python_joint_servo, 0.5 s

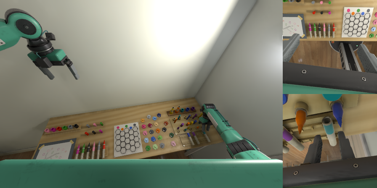R joints 23 35 -21 50 33 -99 -17, 452 -551 53, -51 -9 -86, 17 -99 0, 31. L joints 119 67 -104 112 105 -97 45, 503 366 599, 0 0 -100, 0 -100 0, 110. Torso joints 923. Base. Head 0 49. Camera 134 0 902, 65 0 -76, 0 -100 0
right.servo_j([0.404, 0.605, -0.373, 0.879, 0.577, -1.733, -0.294])
right.gripper.move(0.031)
left.servo_j([2.079, 1.170, -1.819, 1.962, 1.836, -1.701, 0.786])
left.gripper.move(0.110)
torso.move(0.923)
base.move(0.000, 0.000, 0.000)
head.move(-0.002, 0.861)

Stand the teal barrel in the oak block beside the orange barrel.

right.servo_j([0.415, 0.590, -0.384, 0.836, 0.565, -1.700, -0.308])
left.servo_j([2.079, 1.169, -1.819, 1.960, 1.836, -1.700, 0.785])
